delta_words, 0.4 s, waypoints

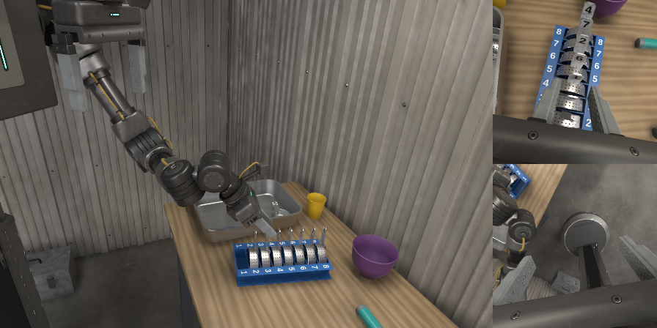R -195 121 470, 0 100 0, -38 0 -92, 110. L 77 482 635, 63 77 9, 15 0 -99, 36. Camera 616, 2 44 90, 100 -4 0

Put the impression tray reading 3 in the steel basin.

R right 0 L down 13 close 36
